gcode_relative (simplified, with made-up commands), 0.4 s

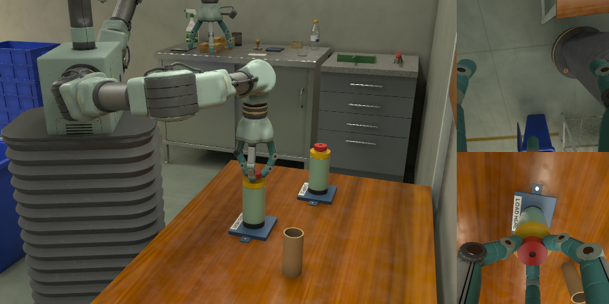R 470 -270 156, 0 0 -100, 70 -71 0, 29, tips 0 -23 146, 19 11 146, -20 11 146. L 383 355 374, 0 0 -100, 0 -100 0, 142, tips 0 82 147, 71 -41 147, -71 -41 147. Base. Camera 342 -1356 635, 5 93 -36, 100 -6 -1

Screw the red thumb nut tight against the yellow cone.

T1 G91 G1 X-0.1 Y0.5 Z-0.1 A0.0 B0.1 C-46.3 S14.0
T1 M100 (middle) -0.5 0.2 0.9
